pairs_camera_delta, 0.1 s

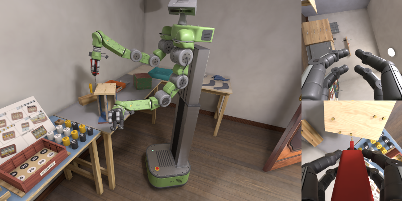R -445 -238 1214, -26 89 38, 37 45 -81, 35, tips 18 -24 146, 18 26 146, -18 26 146, -18 -25 146. L -170 111 730, 9 28 -96, -15 -95 -29, 11, tips 18 14 147, 18 -14 146, -18 -14 147, -18 14 146. Base. Camera 1620, 5 -88 -47

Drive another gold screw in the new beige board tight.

R: position x=+2 y=-1 z=+0 grip=-15 thumb thumb_x=+0 thumb_y=+39 thumb_z=-21 index index_x=+0 index_y=-53 index_z=-34 middle middle_x=+0 middle_y=-53 middle_z=-35 ring ring_x=+0 ring_y=+52 ring_z=-34 | L: position x=+0 y=+0 z=+0 grip=+1 thumb thumb_x=+0 thumb_y=+0 thumb_z=+0 index index_x=+0 index_y=+0 index_z=+0 middle middle_x=+0 middle_y=+0 middle_z=+0 ring ring_x=+0 ring_y=+0 ring_z=+0 | base forward=+0 left=+0 turn_left=+0.0
